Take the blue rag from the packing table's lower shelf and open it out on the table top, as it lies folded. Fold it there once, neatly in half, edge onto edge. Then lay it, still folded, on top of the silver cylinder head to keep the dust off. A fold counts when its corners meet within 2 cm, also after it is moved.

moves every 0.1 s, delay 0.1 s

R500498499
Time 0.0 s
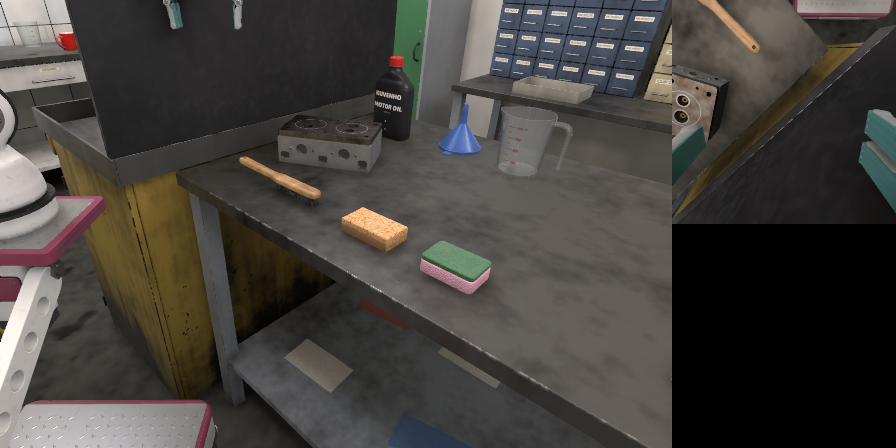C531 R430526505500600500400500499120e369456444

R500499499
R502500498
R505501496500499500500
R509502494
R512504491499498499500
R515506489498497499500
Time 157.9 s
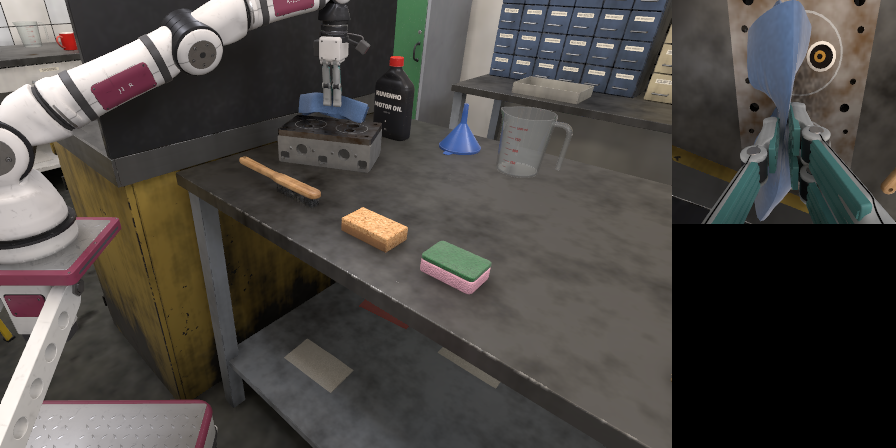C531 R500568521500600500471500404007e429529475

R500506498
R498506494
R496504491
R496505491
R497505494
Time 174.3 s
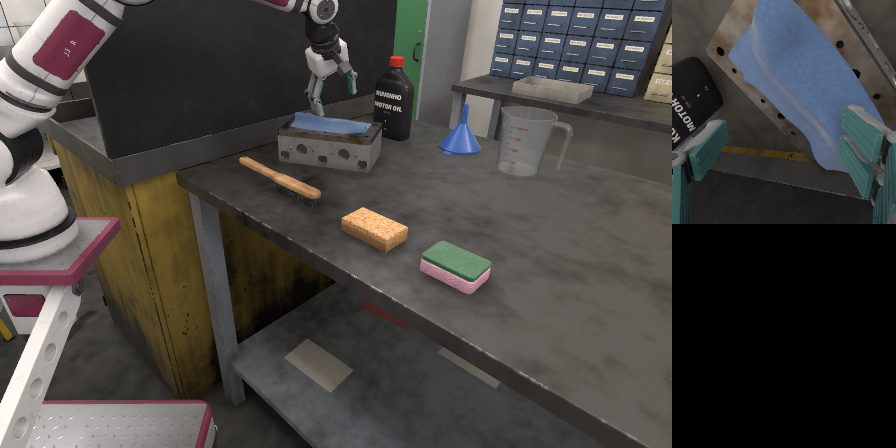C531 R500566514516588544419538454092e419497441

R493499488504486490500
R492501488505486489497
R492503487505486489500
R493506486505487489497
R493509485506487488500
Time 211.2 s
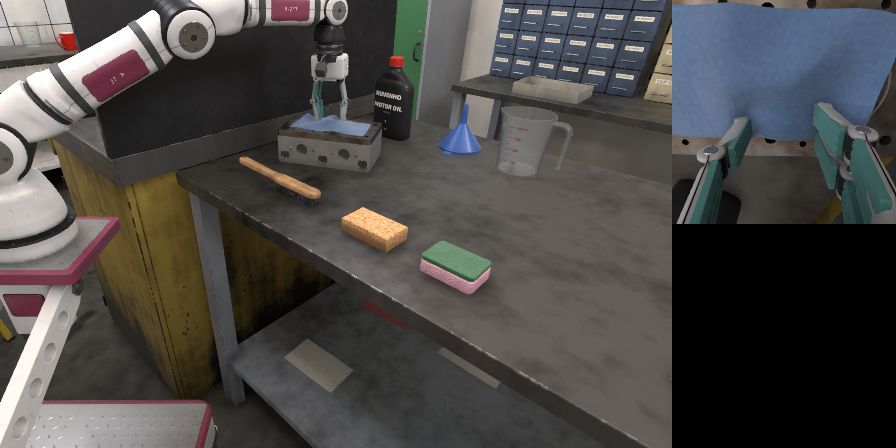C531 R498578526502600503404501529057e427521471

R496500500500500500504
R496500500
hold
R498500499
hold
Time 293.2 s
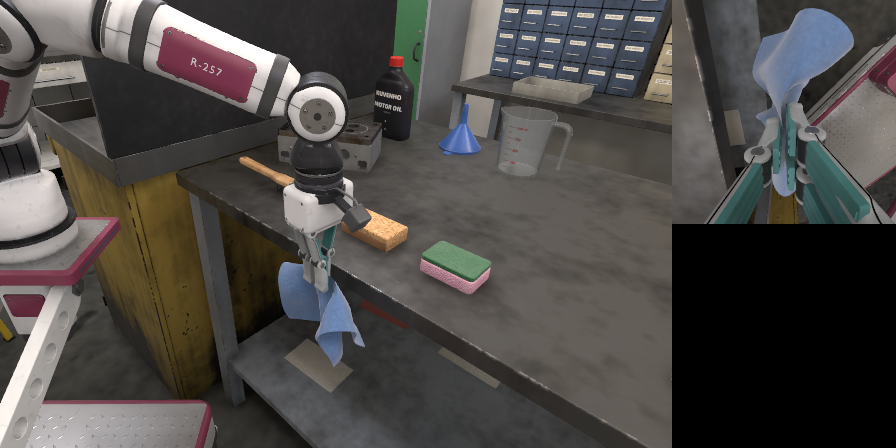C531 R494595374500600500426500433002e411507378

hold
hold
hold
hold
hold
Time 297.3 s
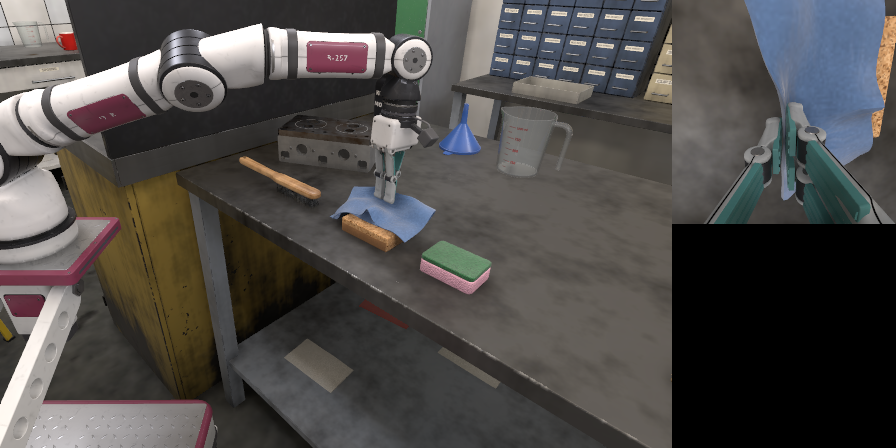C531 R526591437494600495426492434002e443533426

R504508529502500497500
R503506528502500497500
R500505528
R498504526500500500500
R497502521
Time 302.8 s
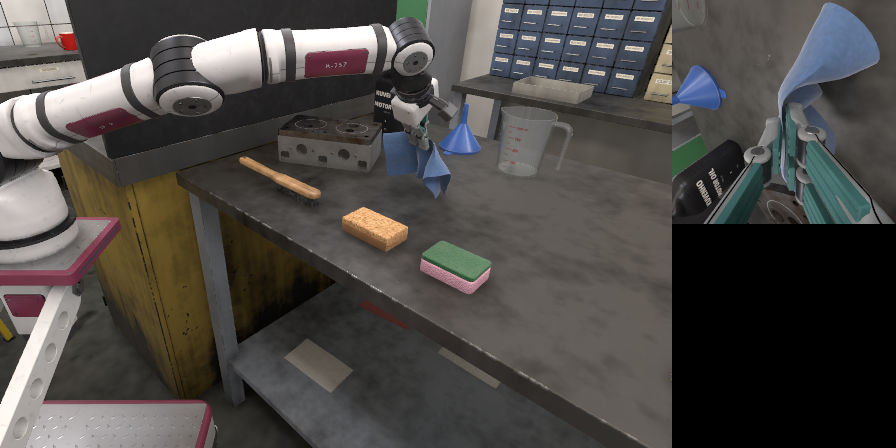C531 R546574466528579554440558446002e443534418

hold
hold
hold
hold
hold
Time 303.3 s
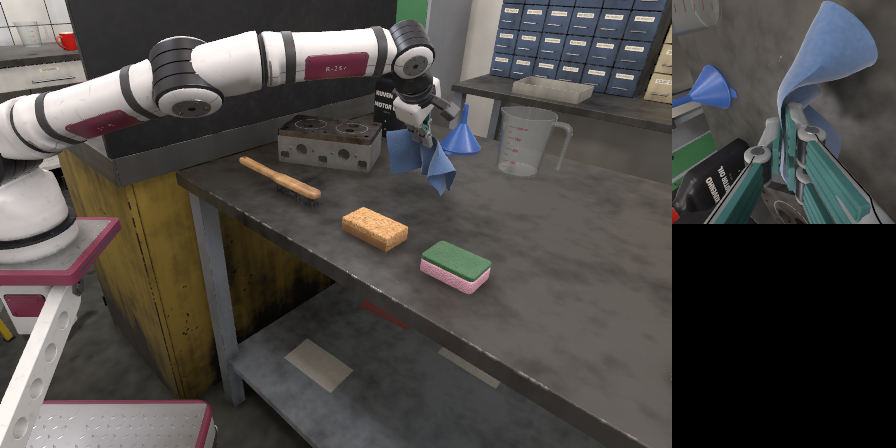C531 R547573466530577556441561447002e443535417

hold
hold
hold
hold
hold
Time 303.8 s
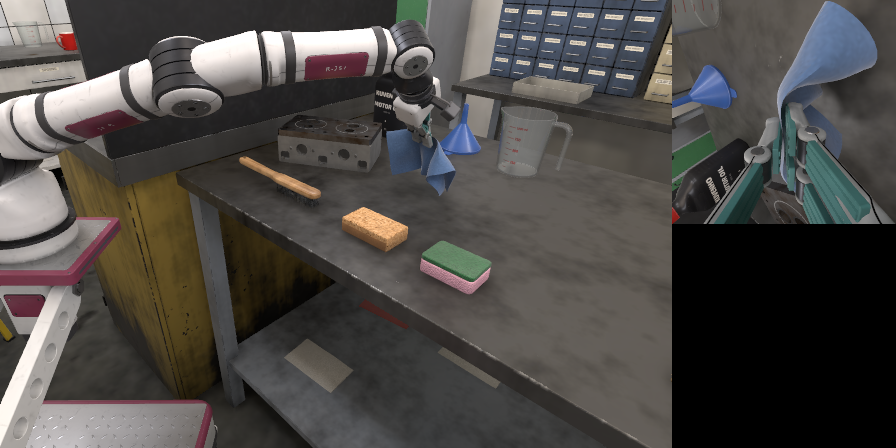C531 R547573466530577556441561447002e443535417

hold
hold
hold
hold
hold
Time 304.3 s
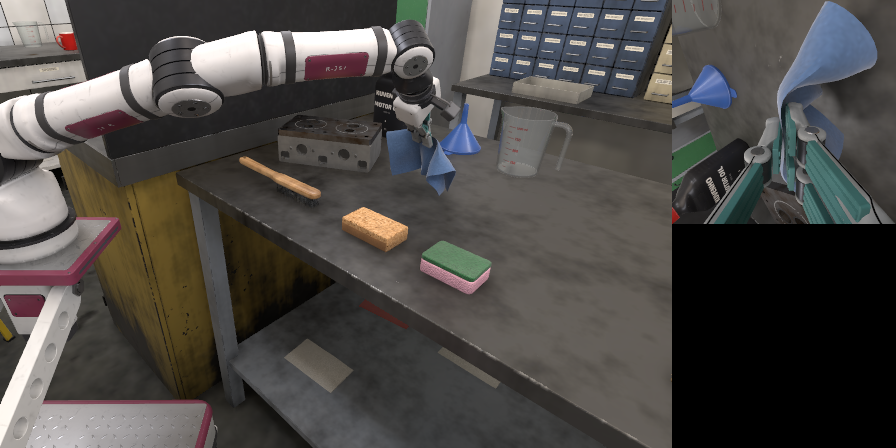C531 R547573466530577556441561447002e443535417

R495495498498503502500
R490491496495506504500
R486487494493509506500
R484486493491511508500
R483485493491512509500
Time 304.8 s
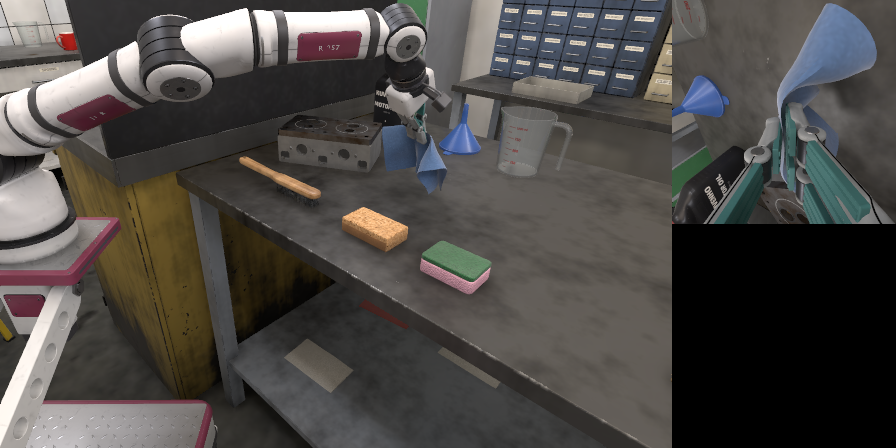C531 R543569464530583547432552449002e440528417

R482485493491512509500
R481486491491512509500e494486510
R480486493492513509500e494487510
R481488492493514509500e493487510
R480489492493514508500e493486508
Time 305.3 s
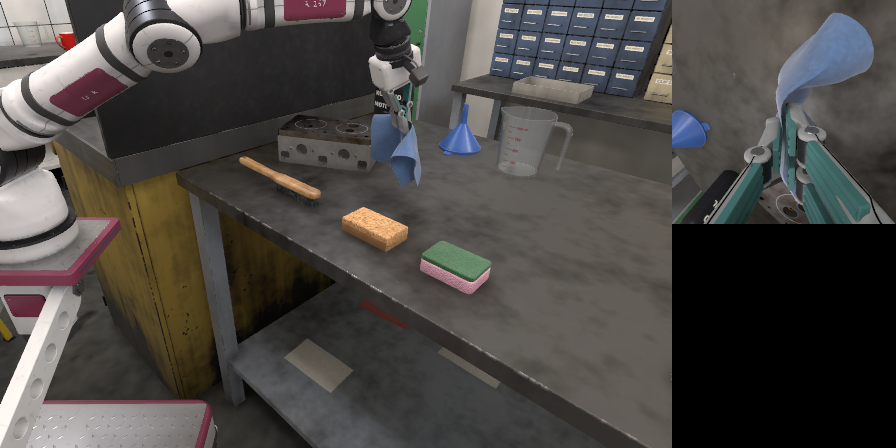C531 R534563460523594526413532462002e436518422

R480490492494514508500
R479491493495515507500
R479493493497516507500
R478493493498516506500
R479495492498517506500
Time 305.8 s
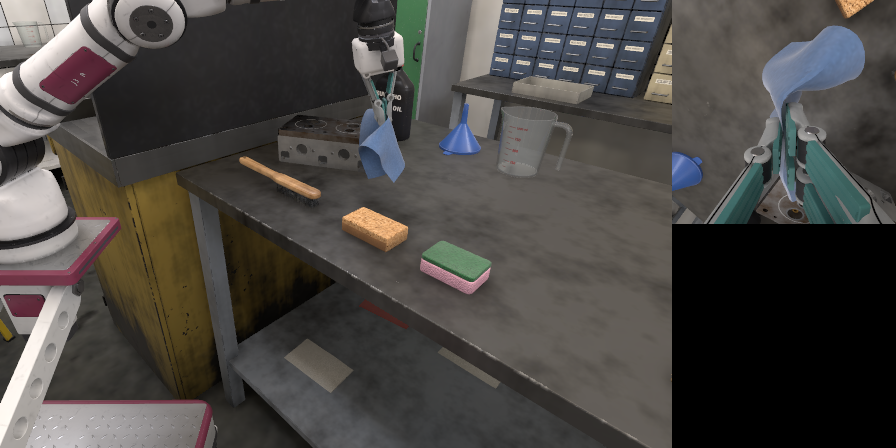C531 R523559456516598511402517486002e431509424

R479495492498517506500
R479496493498516505500
R478495493499516505500
R478495492499517505500
R479496493499517505500
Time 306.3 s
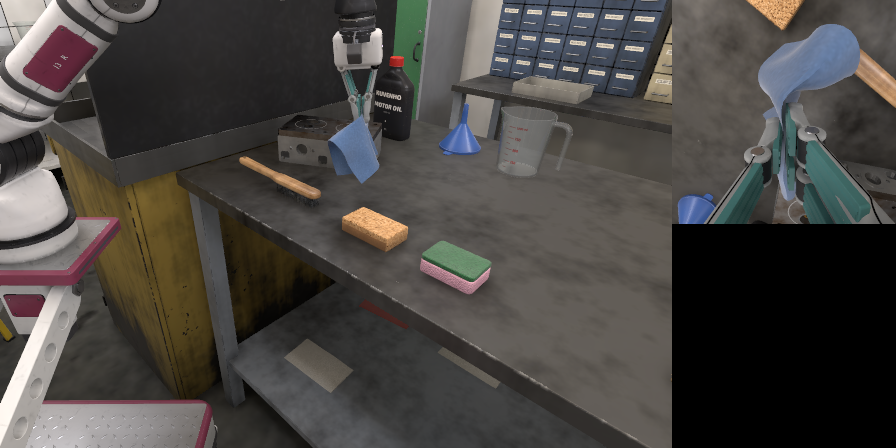C531 R512557452509600504402508518002e424501423

R478496493499517505500
R477496493499517504500
R477496492499517503500
R477497493500517503500
R477497492500517502500
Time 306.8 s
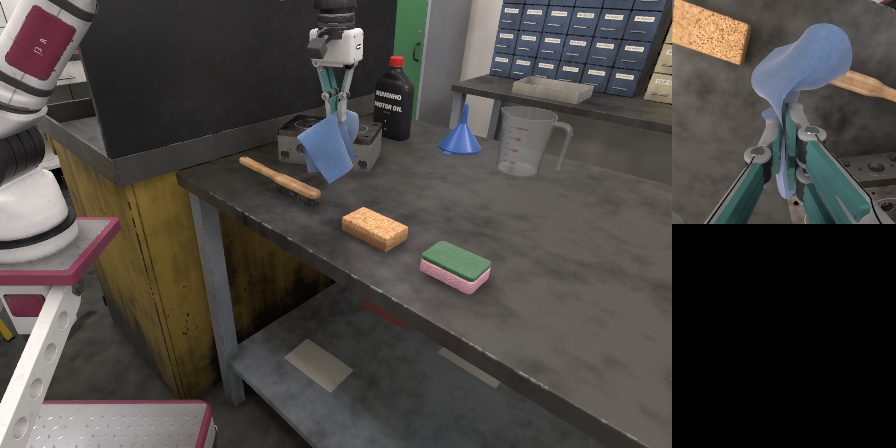C531 R500556449503600501413502548002e416493423

R476497492500517502500
R475497493500517501500
R475498492500518501500e478485496
R475498492500518500500
R475498492500517500500
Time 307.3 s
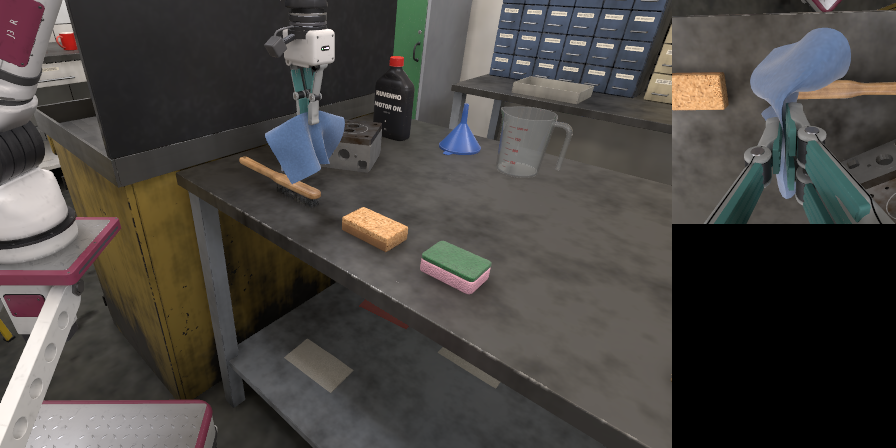C531 R487556445501600500434500575002e404484421

R475498493500517501500
R476498493501517501500
R476499492500517500500
R475499492500518500500
R475500493500518501500
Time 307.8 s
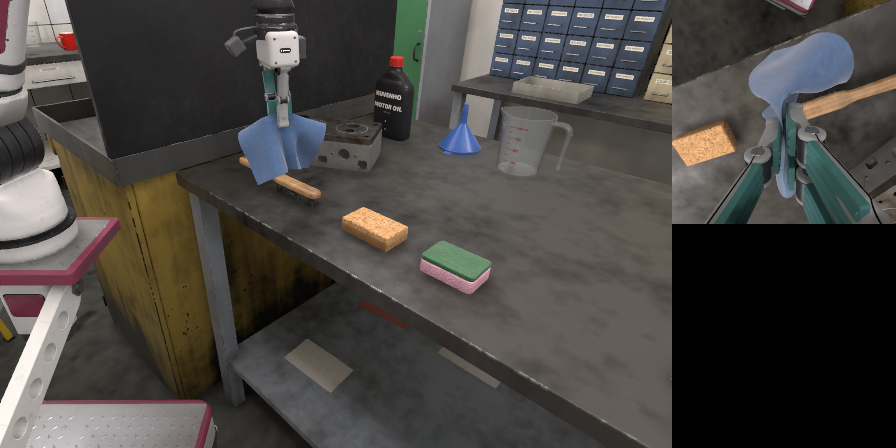C531 R474556441501600500461500592002e391477422

R476501492500517501500
R476502493500517500500
R476502493500518500500
R476502494500518500500
R477503494500517500500
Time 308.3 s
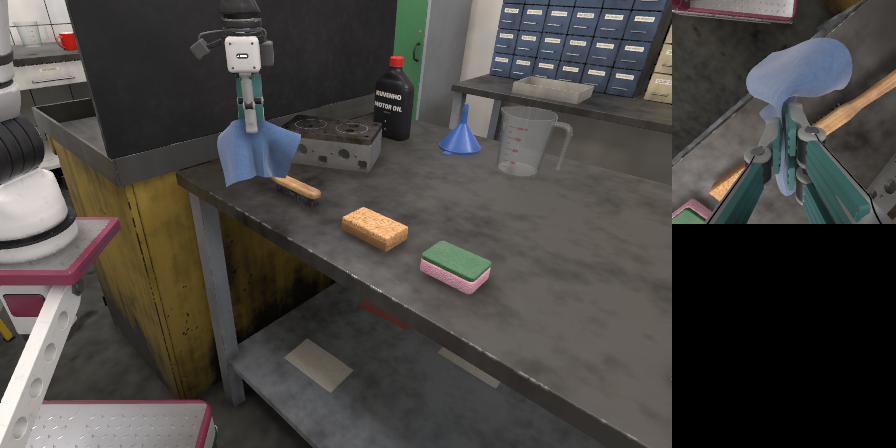C531 R461558438501600500495500600002e379472425

R476504493500517501500
R477504493501517501500
R476504493500518500500
R476505494500518500500
R477508495500517500500
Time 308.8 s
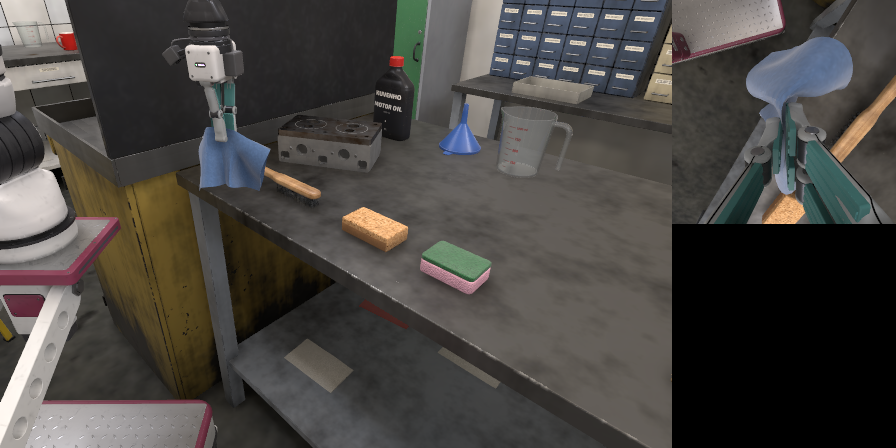C531 R448561434501600500528500596002e367469427

R479512494500517500500
R481518495500517500500
R484525496500517501500
R488535497500517501500
R493543498500515500500
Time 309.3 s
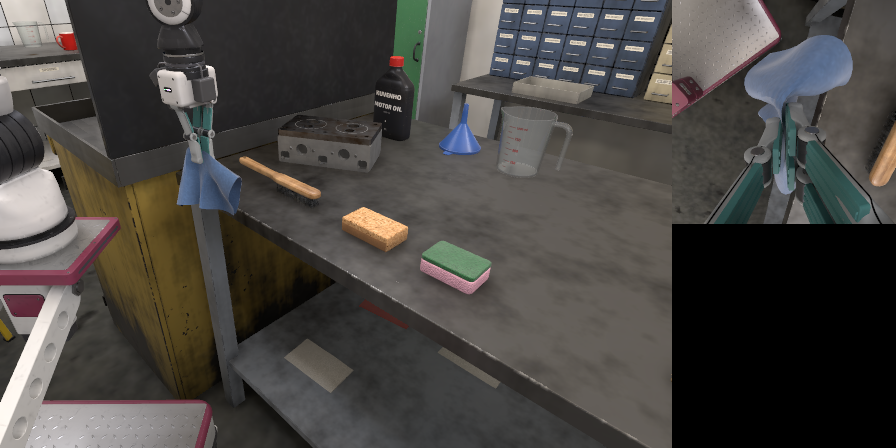C531 R438572432500600500557500582002e361468429

R495544499501513500500
R496539500501511500500
R497529500500508499500e520505492
R498520500500505499500
R499510499500503500500
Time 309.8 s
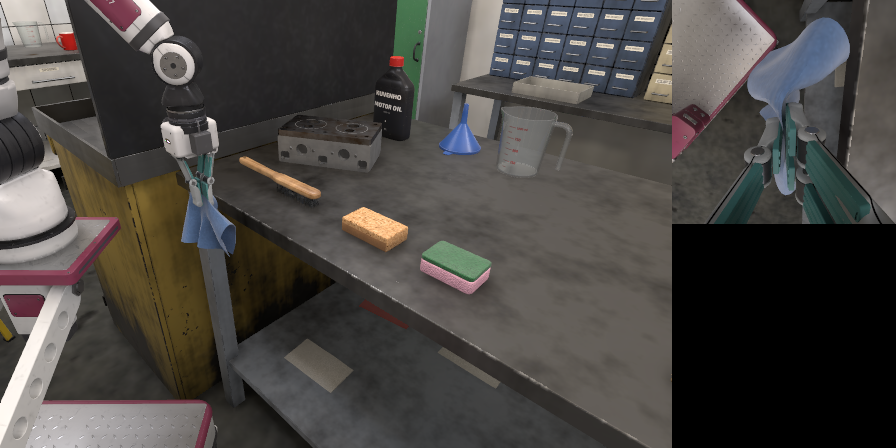C531 R436593432500600500573500568002e373470426

hold
hold
hold
hold
hold
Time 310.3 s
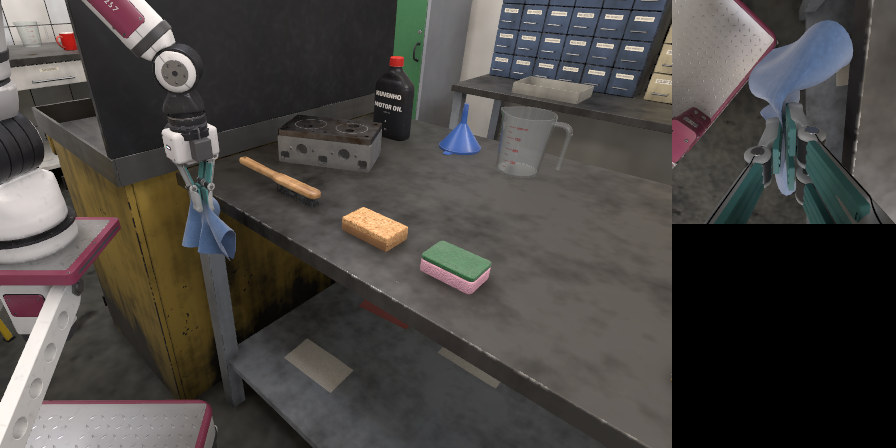C531 R436595432500600500574500567002e375471425

hold
hold
hold
hold
hold
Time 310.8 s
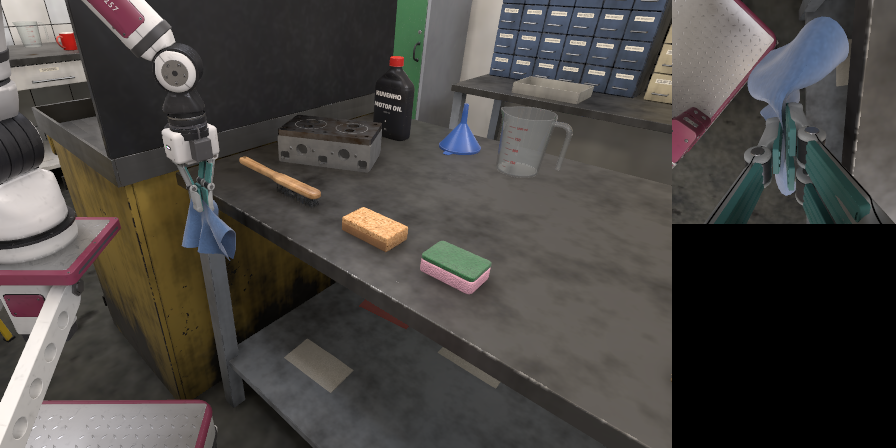C531 R436595432500600500574500567002e375471425

hold
hold
R507500504499500501500
R515501509497500503500
R521503513496500505500
R523503514495500506500
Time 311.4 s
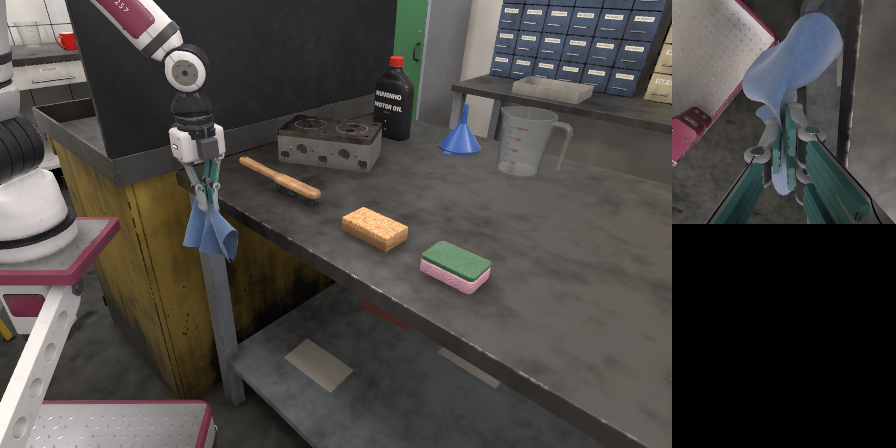C531 R439596434498600498574503567002e379472425

R523500512493500507500
R522498510492501509500
R522497508491501510500
R521496507491500510500
R522492507492499509500
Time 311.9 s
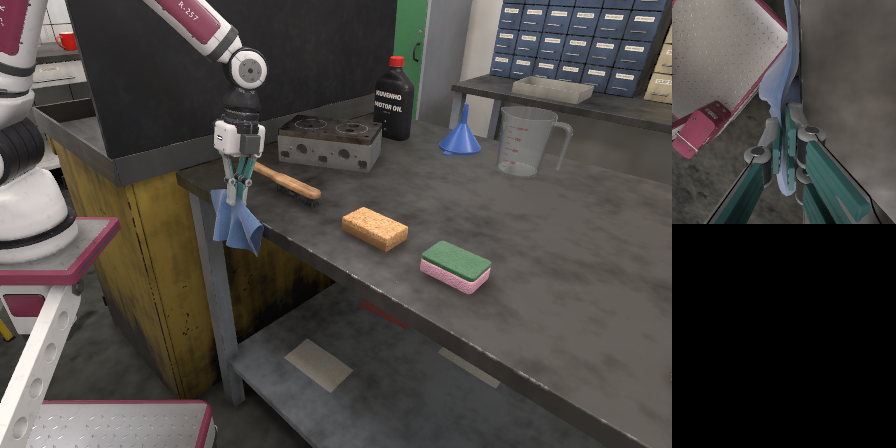C531 R451596440482597484573523565002e398480429

R524488506493500508500e529520508
R524485505493500507500e527520507
R524484505494500506500
R525485505495500506500
R526488505496500505500
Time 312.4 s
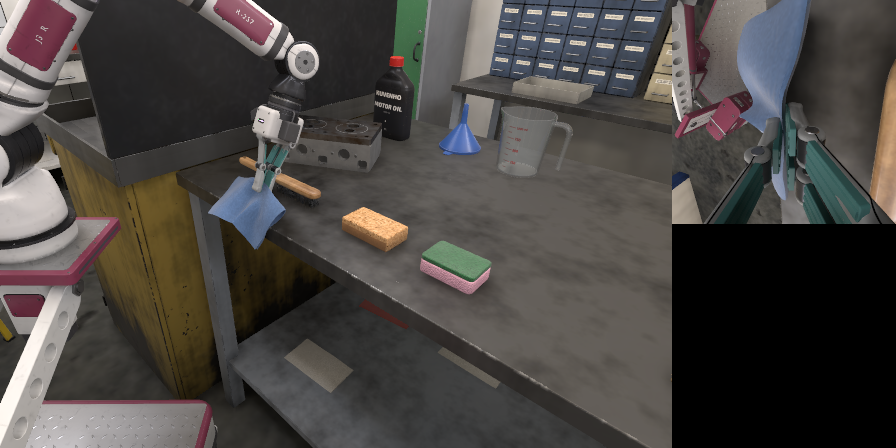C531 R465590444468590471567543560002e413491434

R527493505497500503500
R528497504
R529499503499500501500
R529499504499500501500
R529499505499499501500
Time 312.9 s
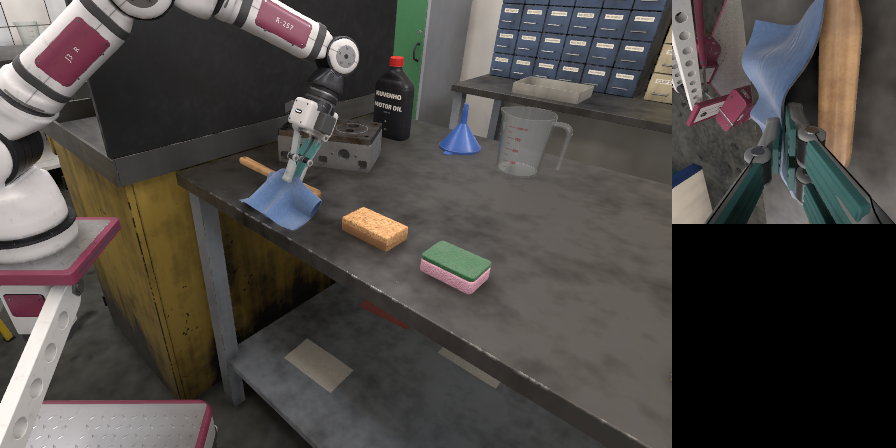C531 R480587447463587467565550558002e426504439

R528499504
R528501504501500499500e519532505
R529502503502500497500e517531503
R529503502504500494500
R529504504506500493500
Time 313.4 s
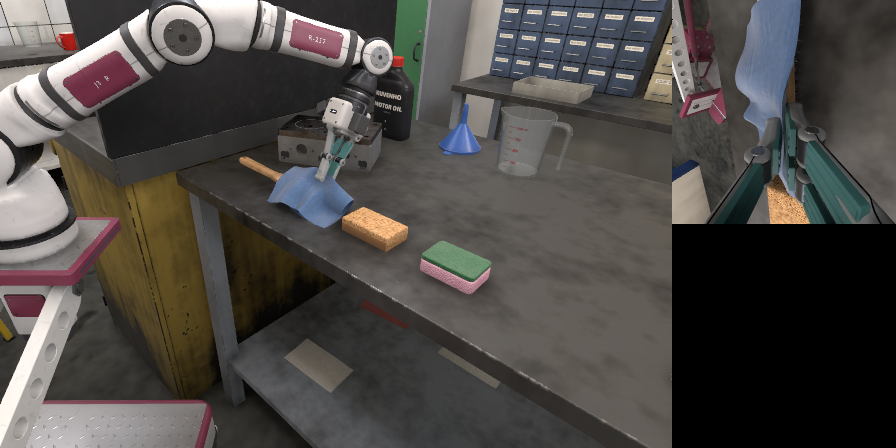C531 R496588450463587467565549558002e436521443

R529504503506500493500
R529505503507500492500
R527505503508500490500
R525505502509500489500
R524506503509500489500
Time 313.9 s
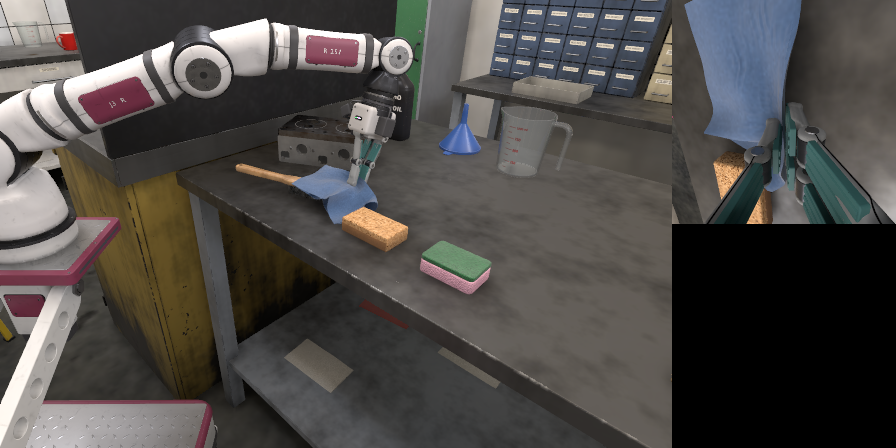C531 R512591453476595479571532563002e442534444

R524507503509500489500
R524508504509500489500
R523510505508500490500
R520512506507500491500
R516512504505500493500
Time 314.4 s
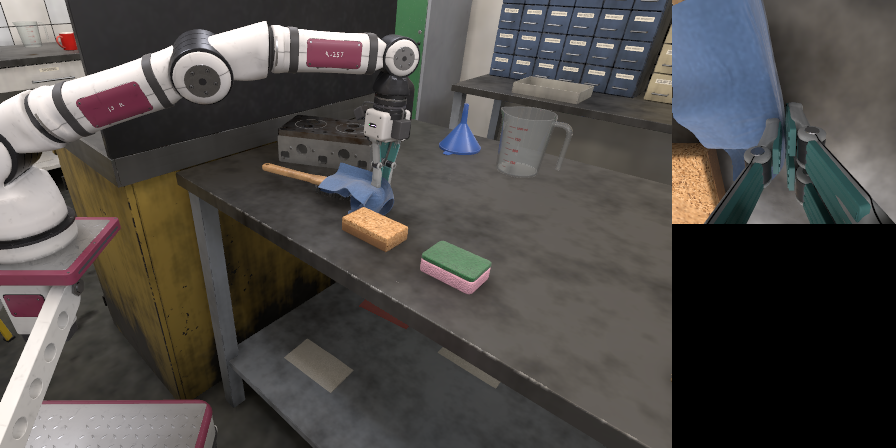C531 R525593455494600495574508566003e443535440

R510512501503500495500
hold
hold
hold
hold
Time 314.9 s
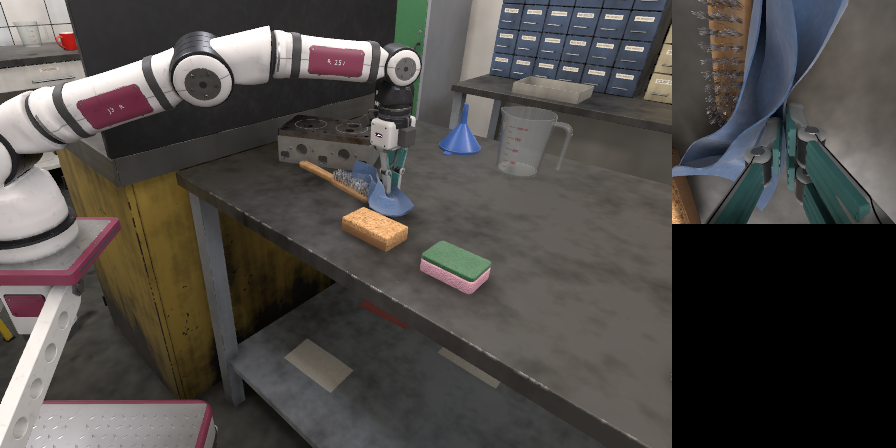C531 R529597456500600500575500567002e443535438

hold
hold
hold
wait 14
R503497501502500498500
R508497503504500496500
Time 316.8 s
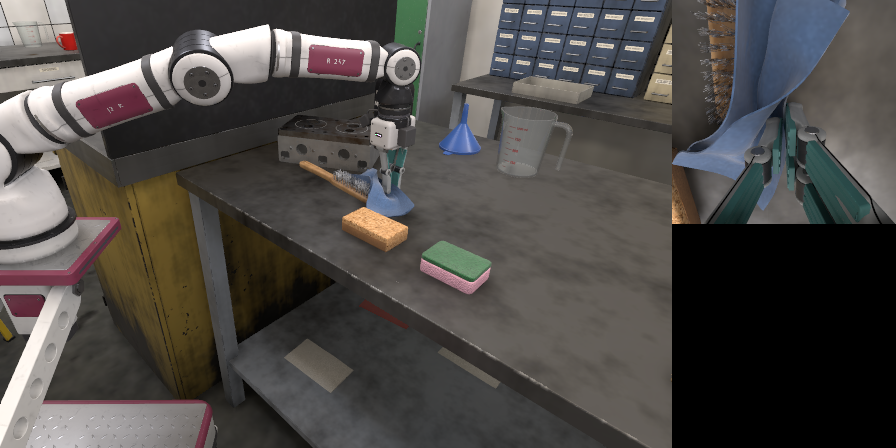C531 R530597457501600500575499567002e443535438

R513497504506499494500
R516497504507499492500
R517497504507500492500
R517498504507500492500
R517500504507500492500
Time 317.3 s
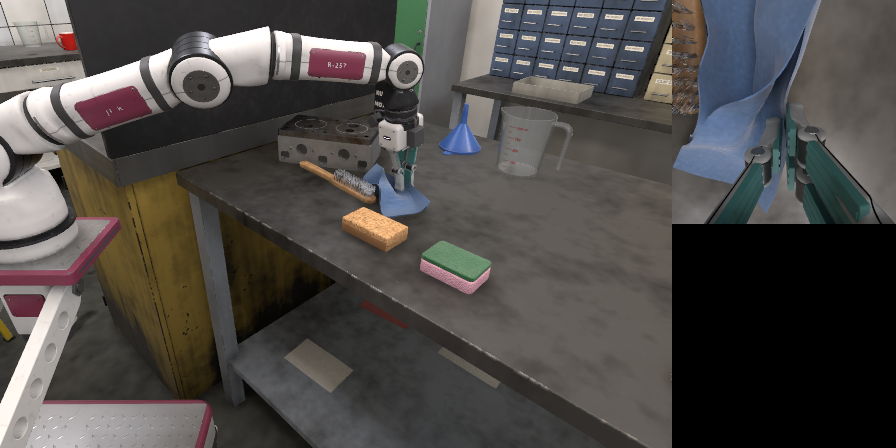C531 R538596459513598512573483566002e443535436

R518499503507500492500
R518500504507500492500
R517500503507500492500
R514499502506500493500
R510498502504500495500
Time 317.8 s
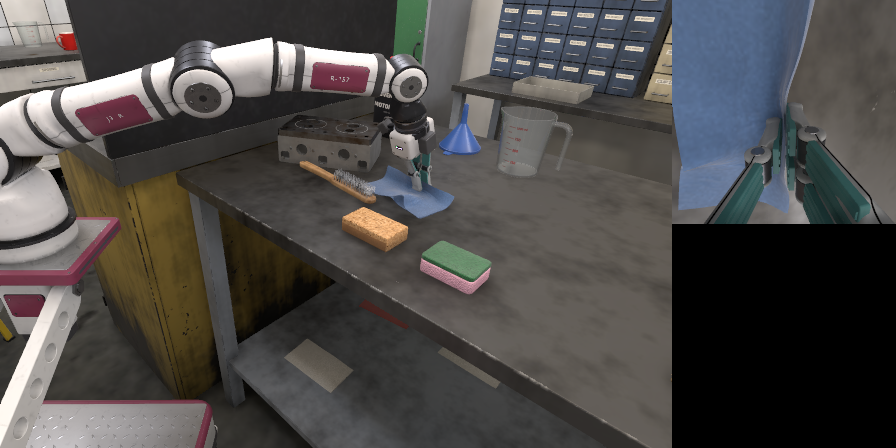C531 R547597461526593524569464563002e445538433

R505498501502500497500
hold
hold
hold
R499499499501501500500
R500499500501501500513
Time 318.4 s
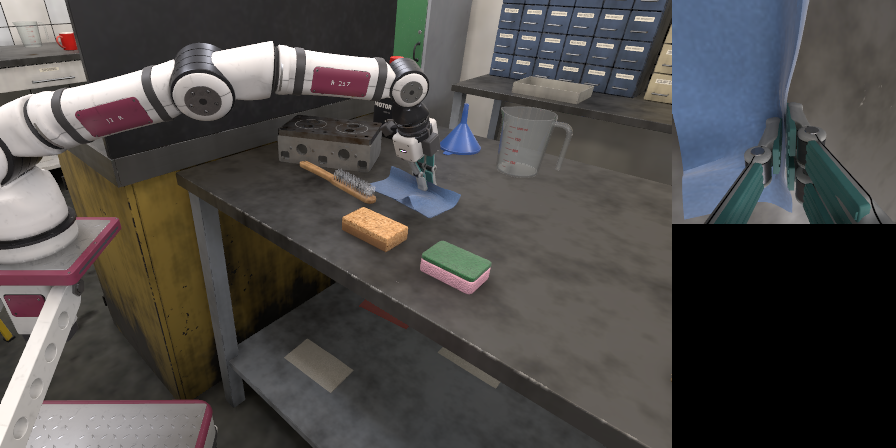C531 R550597462530592527568460562002e445539432

R501497501501500499500
R503495503501500498524
R505493504502500497500
R506494506504500496512
R508494506504500496500
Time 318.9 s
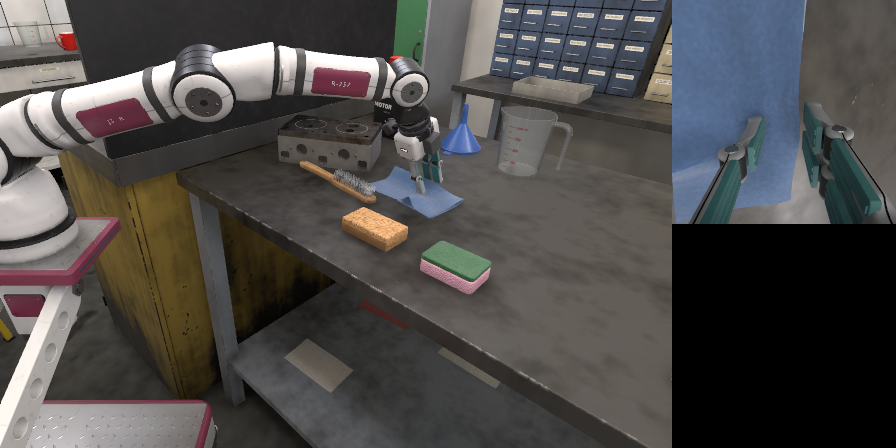C531 R551597464532590529567457560032e445540432

R508494506504500495500
R508496507504500495500
R507494504504500496500
R504491503503500497500
R501484501502500497500
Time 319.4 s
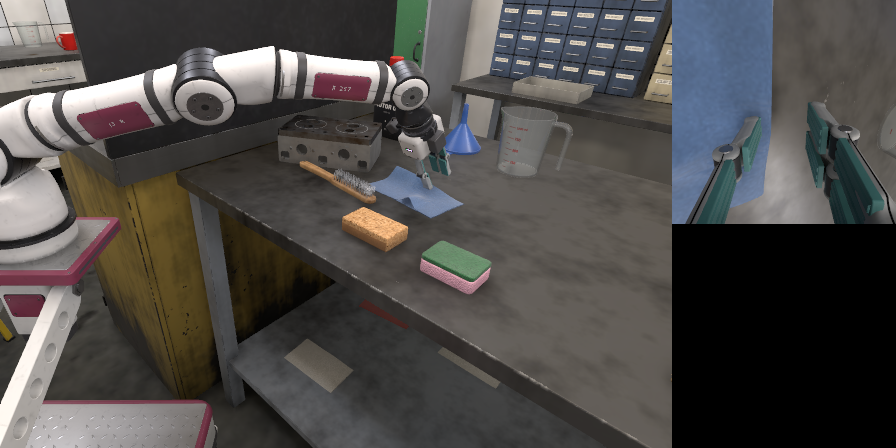C531 R556595467539585535564448557038e446541431

R495477500500500500500
R489473500499500502504
R483469501497500504500
R476468500495501506506e491474501
R468477502493501508500
